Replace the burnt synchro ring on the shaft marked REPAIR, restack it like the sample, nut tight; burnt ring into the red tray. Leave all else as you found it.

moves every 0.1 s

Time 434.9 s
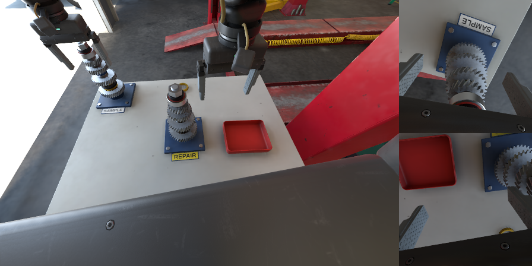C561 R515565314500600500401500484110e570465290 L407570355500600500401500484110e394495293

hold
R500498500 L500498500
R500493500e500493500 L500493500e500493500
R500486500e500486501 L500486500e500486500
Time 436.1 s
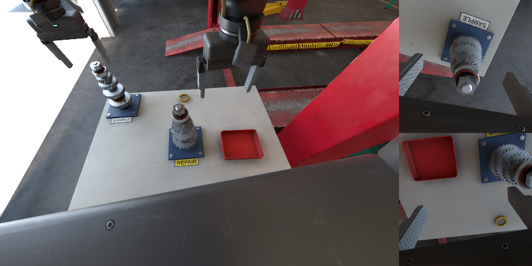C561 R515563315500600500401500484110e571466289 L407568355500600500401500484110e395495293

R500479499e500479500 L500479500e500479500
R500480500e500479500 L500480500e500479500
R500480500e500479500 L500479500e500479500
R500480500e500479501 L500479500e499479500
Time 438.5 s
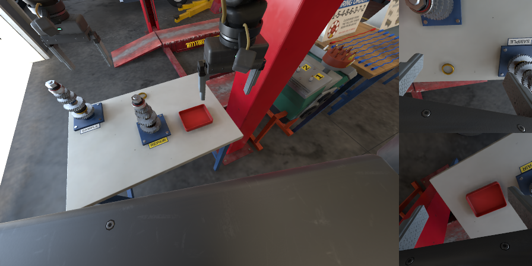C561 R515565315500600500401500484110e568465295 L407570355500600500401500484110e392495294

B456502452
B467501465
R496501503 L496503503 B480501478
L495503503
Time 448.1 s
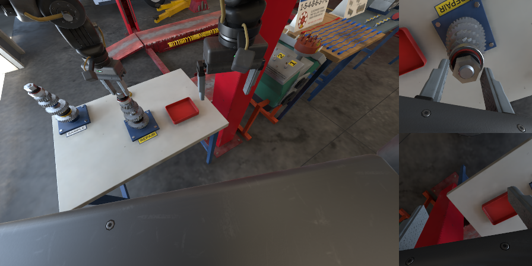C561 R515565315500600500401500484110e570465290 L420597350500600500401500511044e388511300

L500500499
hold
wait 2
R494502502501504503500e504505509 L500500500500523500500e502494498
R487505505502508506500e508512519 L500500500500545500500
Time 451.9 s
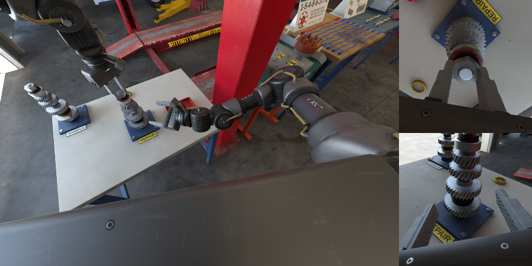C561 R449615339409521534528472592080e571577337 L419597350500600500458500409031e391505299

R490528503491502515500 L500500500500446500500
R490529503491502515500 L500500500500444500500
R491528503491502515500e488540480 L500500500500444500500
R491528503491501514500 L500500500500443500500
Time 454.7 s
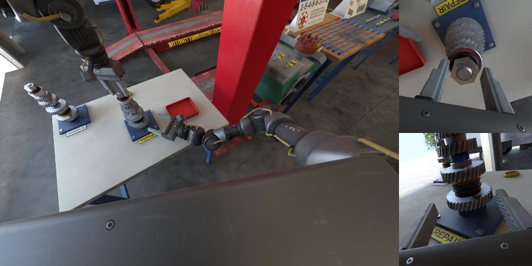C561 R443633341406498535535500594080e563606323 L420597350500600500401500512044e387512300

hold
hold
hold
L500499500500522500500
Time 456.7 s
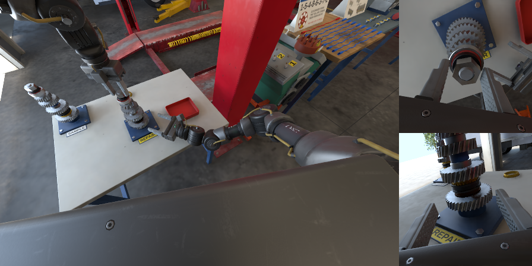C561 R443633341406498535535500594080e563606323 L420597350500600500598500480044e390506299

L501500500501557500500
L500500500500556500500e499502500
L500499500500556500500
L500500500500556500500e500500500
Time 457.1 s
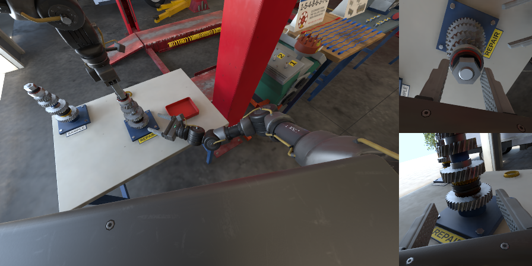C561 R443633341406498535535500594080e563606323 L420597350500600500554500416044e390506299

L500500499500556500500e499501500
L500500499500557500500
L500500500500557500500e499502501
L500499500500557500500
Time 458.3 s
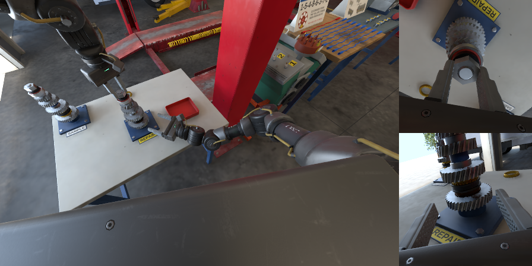C561 R443633341406498535535500594080e563606323 L420597350500600500440500420031e391505299

L500499499500496500500
L500499499500477500500
L500499499500457500500
L500499500500446500500
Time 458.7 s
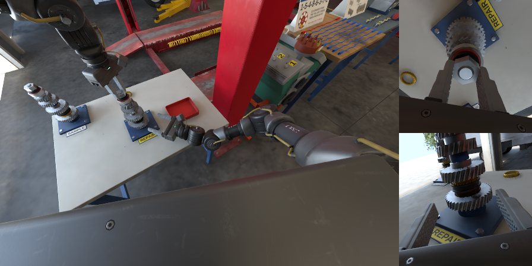C561 R443633341406498535535500594080e563606323 L420597350500600500476500403031e390507299

L500499500500444500500
L501499500500443500500
L501499500500443500500
L500499500500444500500e500502501
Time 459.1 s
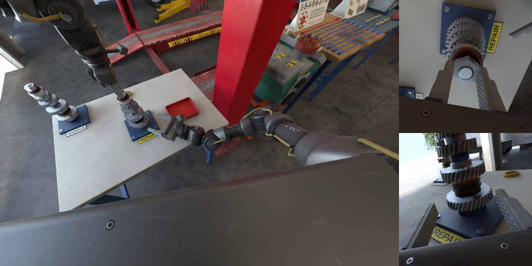C561 R443633341406498535535500594080e563606323 L420597350500600500554500416031e387511300

L500499501500444500500e501499500
L500499501500443500500e501499500
L500499501500443500500e501498500
L500499501500444500500
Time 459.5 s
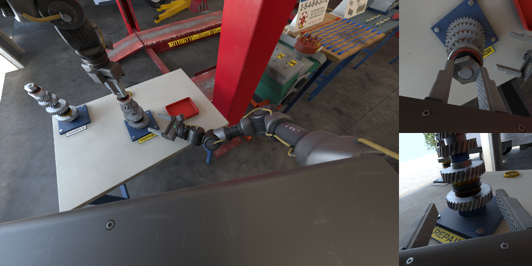C561 R443633342406498535535500594080e563606323 L420597350500600500598500480031e387511300

L500499501500444500500e502498500
L499499501500443500500
L499499501500443500500e502496499
L499499501500443500500
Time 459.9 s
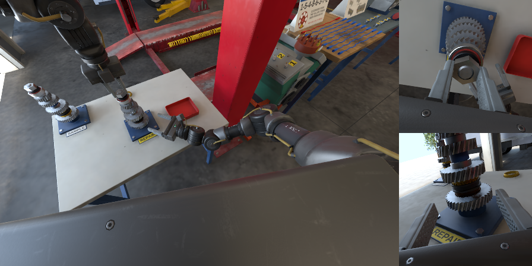C561 R443633341406498535535500594080e563606323 L420597350500600500582500557031e387511300

L499499501500444500500e499501500
L498499501500444500500e501498500
L498499501500444500500
L498499501500443500500e501498499
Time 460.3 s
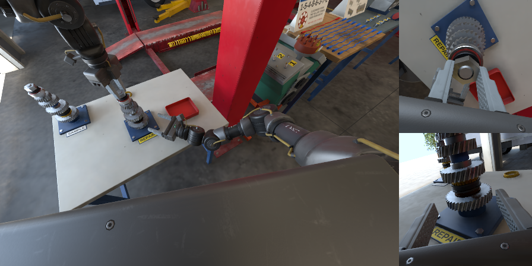C561 R443633341406498535535500594080e563606323 L420597350500600500516500599031e387512300

L498499500500443500500e501497499
L498499500500444500500e500499500
L498499500500444500500e500499500
L498499500500444500500
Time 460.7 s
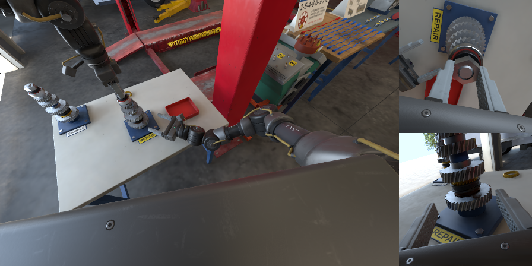C561 R443633341406498535535500594080e563606323 L420597350500600500440500580031e387511300

L498499499500444500500e502498500
L498499499500443500500
L499499499500447500513e499501500
L499499499499465500500
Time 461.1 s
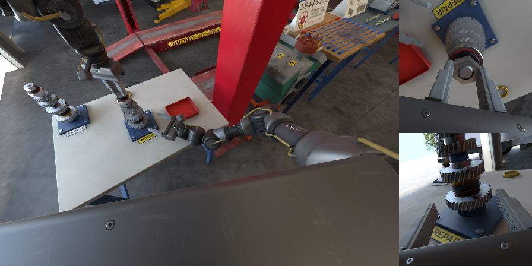C561 R443633341406498535535500594080e563606323 L420597350500600500401500517031e387512300

hold
hold
hold
hold
hold
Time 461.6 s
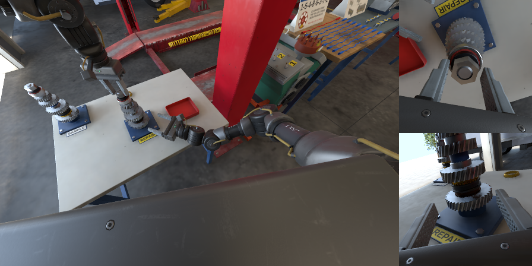C561 R443633341406498535535500594080e563606323 L420597350500600499401500512044e387512300

L500500500500522500500
L500500500501545500500
L500500499501555500500e504490497
L500500499500556500500
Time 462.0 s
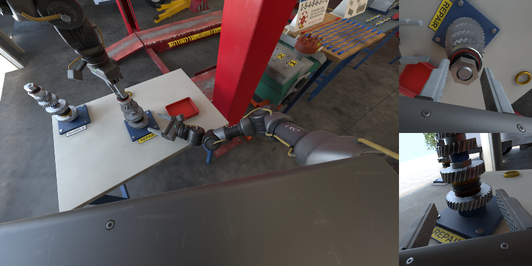C561 R443633341406498535535500594080e563606323 L420597350500600500425500566044e388510299

L500499500500557500500
L501500500500557500500
L500500500500556500500
L500500500500556500500e502496499
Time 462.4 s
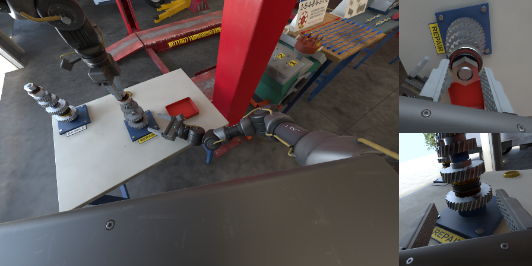C561 R443633341406498535535500594080e563606323 L419597350500600500496500600044e390506299

L500499500500556500500e498502500
L500500500500556500500
L500500500500556500500e498502500
L500500500500557500500
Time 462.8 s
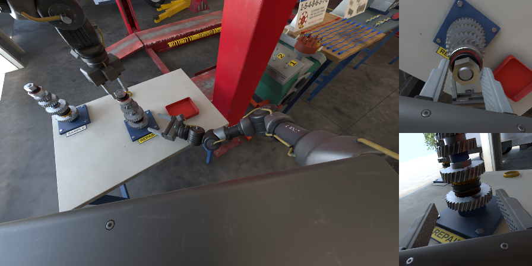C561 R443633341406498535535500594080e563606323 L420597350500600500569500572044e390507299

L500500500500556500500e500500500
L500500500500556500500
L500500500500556499500e500499499
L500499500500557499500e498502500
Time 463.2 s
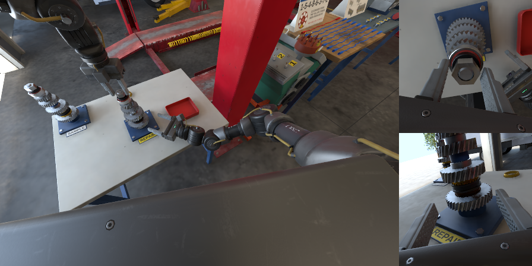C561 R443633341406498535535500594080e563606323 L419597350500600499600500500044e390506299

L500499499500556500500
L500500500501556500500e498502500
L501500500501556500500
L500500500500556500500e499502500
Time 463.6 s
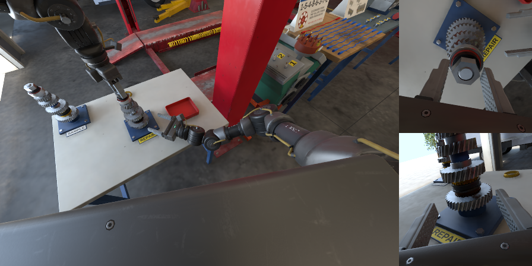C561 R443633341406498535535500594080e563606323 L420597350500600500570500428044e390506299

L500500499500556500500
L500500500500556500500e499501500
L500499500500556500500
L500500500500556500500
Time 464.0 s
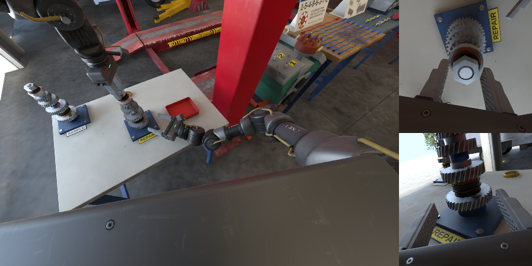C561 R443633341406498535535500594080e563606323 L420597350500600500497500400044e390506299

L500500500500557500500
L500499500500553500500
L500499500500534500500
hold
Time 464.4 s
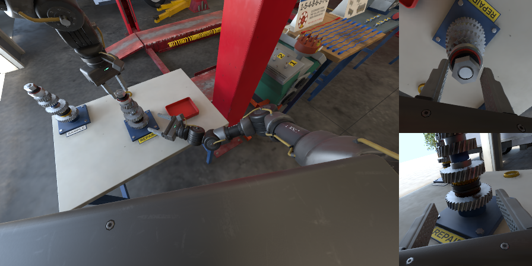C561 R443633341406498535535500594080e563606323 L419596350500600500440500420044e392503298

L500500500500502500500
L500500500500500500460
L500500500500500500460
L500500500500500500460
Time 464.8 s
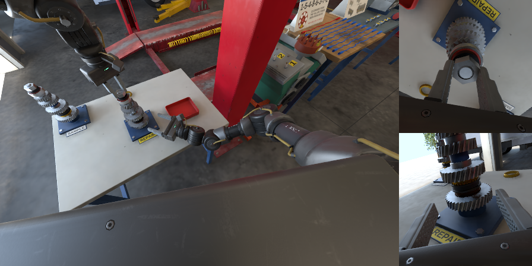C561 R443633341406498535535500594080e563606323 L419597350500600500440500420031e392503298

L500500499
L500500499500496500500
L500500499500477500500
L500500499500457500500
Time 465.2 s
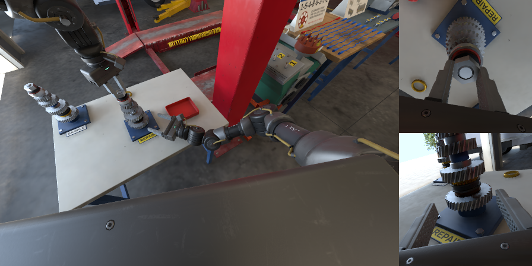C561 R443633341406498535535500594080e563606323 L419596350500600500458500409031e392503298

L500500499500446500500
L501500500500445500500
L501500500500444500500
L501500500500444500500
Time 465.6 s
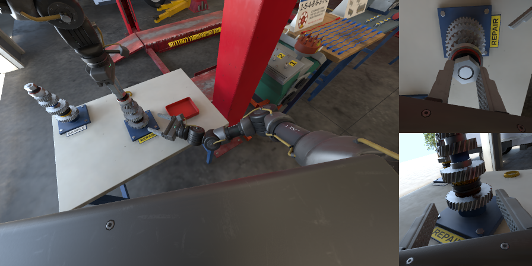C561 R443633341406498535535500594080e563606323 L420596350500600500536500407031e389508299

L500500500500444500500
L500500501500443500500e497507502
L500500501500444500500e501500501
L500500501500444500500
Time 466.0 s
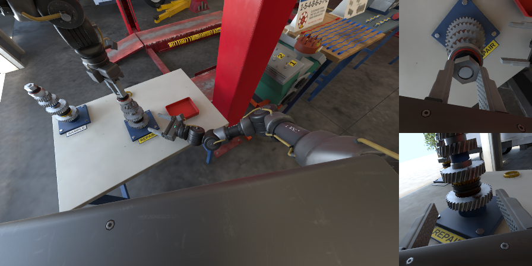C561 R443633342406498535535500594080e563606323 L420597350500600500592500461031e387511300

L500500501500444500500e501498500
L500500501500444500500
L499500501500443500500e500500500
L499500501500443500500e501498499
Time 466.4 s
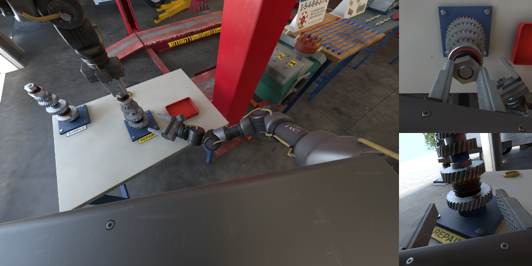C561 R443633341406498535535500594080e563606323 L420597350500600500592500540031e387511300

L499500501500444500500
L499500501500444500500e501499500
L498500501500443500500
L498500501500444500500e502497500
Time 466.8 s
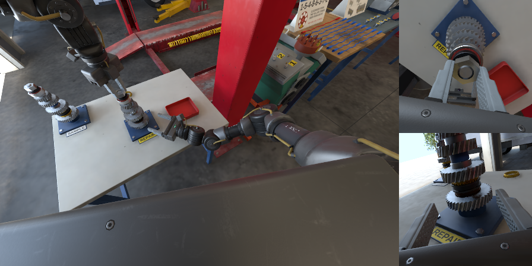C561 R443633341406498535535500594080e563606323 L420596350500600500536500593031e387511300

L498500501500443500500
L498500500500443500500e501499500
L498500500499444500500e502497500
L498500500499444500500
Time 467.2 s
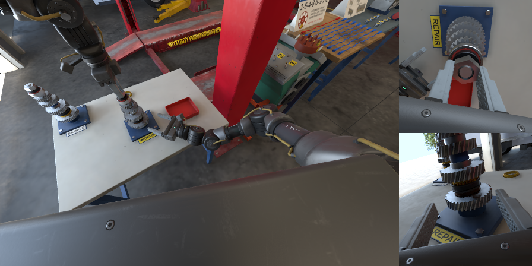C561 R443633341406498535535500594080e563606323 L420596350500600500457500590031e387511300

L498500500499443500500e500500500
L498500499499443500500e501499500
L498500499499444500500e501499500
L499500499499447500513e501498500
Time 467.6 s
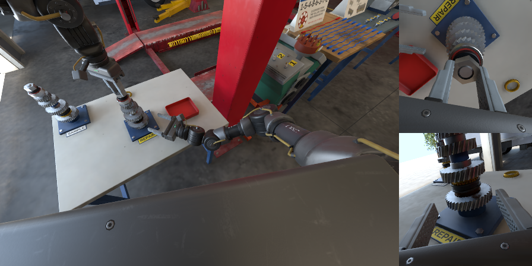C561 R443633341406498535535500594080e563606323 L420596350500600500405500532031e387511300

L499500499499466500500
L499500499499486500500
hold
hold
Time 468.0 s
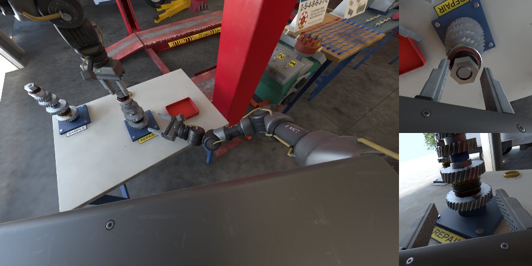C561 R443633341406498535535500594080e563606323 L420597350500600500401500511044e388511300

hold
hold
hold
L500500500500523500500
L500500500500545500500e504491497
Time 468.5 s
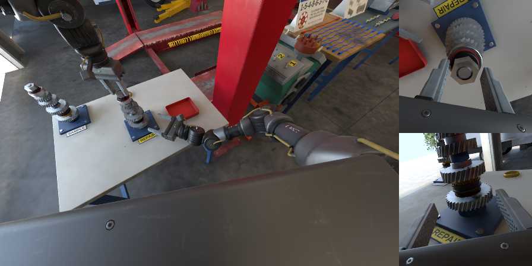C561 R443633341406498535535500594080e563606323 L420597350500600499403500523044e388510300

L500499499500555500500
L501499499501556500500
L500499500500556499500
L500500500500557500500
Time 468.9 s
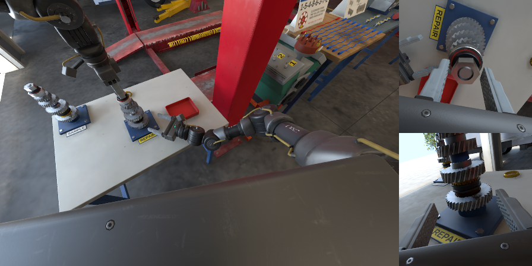C561 R443633341406498535535500594080e563606323 L420596350500600500448500585044e390506299

L499500500500556500500e500501500
L501500500500556500500
L500500500500556500500e499500500
L500500500500556500500e499501500
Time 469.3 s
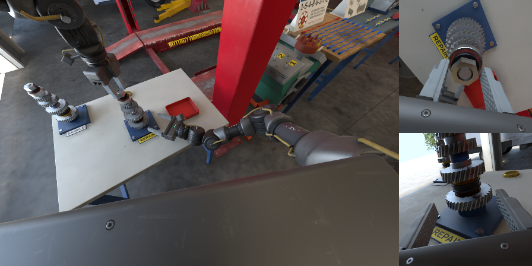C561 R443633341406498535535500594080e563606323 L420596350500600500526500597044e390506299

L500500500500556500500
L500500500500557500500e498502500
L500499500500556500500
L500500500500556499500e498502500
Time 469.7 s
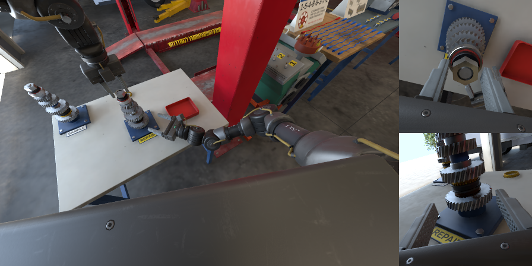C561 R443633341406498535535500594080e563606323 L420596350500600500588500548044e390506299

L500500499500556500500
L500500500500556500500e499500499
L500500500500556500500
L500500500500557499500e498502500
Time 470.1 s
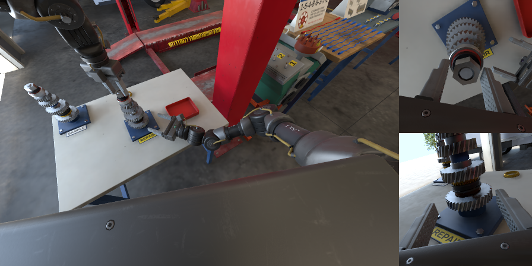C561 R443633341406498535535500594080e563606323 L419596350500600500596500471044e390506299

L500499500500556499500e498502500
L500500500500556500500
L500500500500556500500e500500500
L501500499500557500500
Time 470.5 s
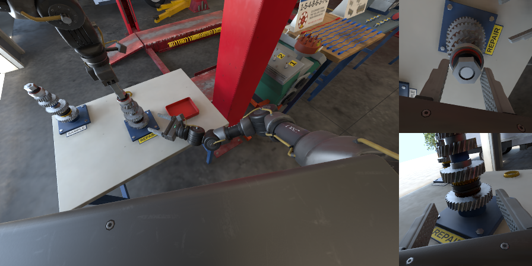C561 R443633341406498535535500594080e563606323 L420596350500600499545500411044e390506299

L500500500500556500500e498502500
L500500500500556500500
L500500500500556499500
L500499500500553499500
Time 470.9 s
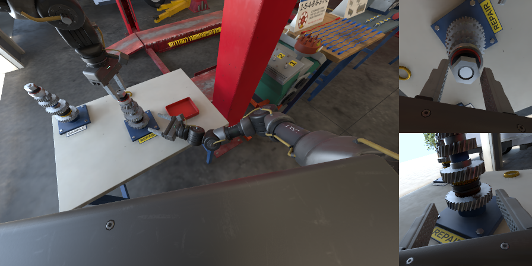C561 R443633341406498535535500594080e563606323 L420597350500600500466500406044e391505299

L500499499500533500500
L500500499500513500500
L500500500
L500500501500500500460
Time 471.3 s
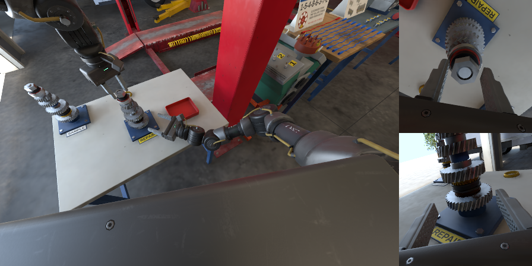C561 R443633341406498535535500594080e563606323 L419596350500600500440500420044e391504298

L500500500500500500460
L500500500500500500460
L500500499500500500468
L500500499500496500500
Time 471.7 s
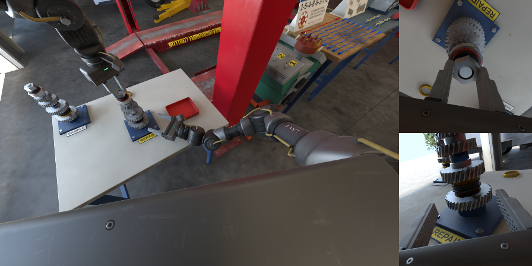C561 R443633341406498535535500594080e563606323 L419596350500600500440500420031e391504298

L500499499500477500500
L500499499500457500500
L501499499500446500500
L501499500500444500500
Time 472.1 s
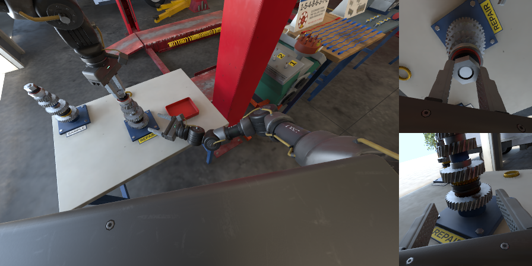C561 R443633341406498535535500594080e563606323 L420596350500600500486500401031e389507299

L501499500500444500500
L501499500500444500500
L501499500500444500500
L500499501500443500500e502500501
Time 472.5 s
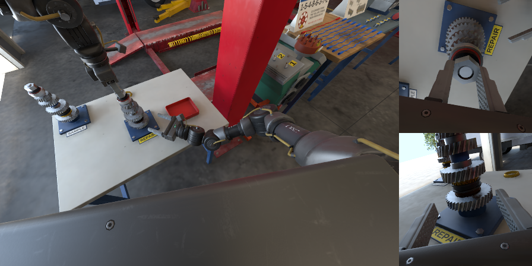C561 R443633341406498535535500594080e563606323 L420596350500600500561500421031e387511300

L500499501499444500500
L500498501499445500500e503497500
L500498501500444500500e502497500
L500498501500444500500
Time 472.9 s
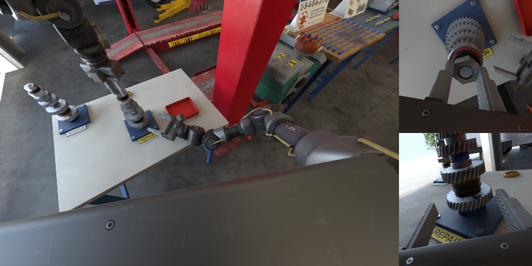C561 R443633341406498535535500594080e563606323 L420596350500600500599500489031e387510300

L499498501500444500500e501499500
L499498501500444500500
L499498501500443500500e502497500
L499498501500443500500e502496500
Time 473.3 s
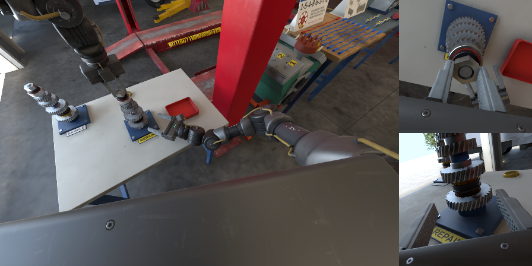C561 R443633341406498535535500594080e563606323 L420596350500600500577500564031e387511300

L498498501500443500500e501498500
L498498501500444500500e501498499
L498498501500444500500
L498497501500444500500e502497500
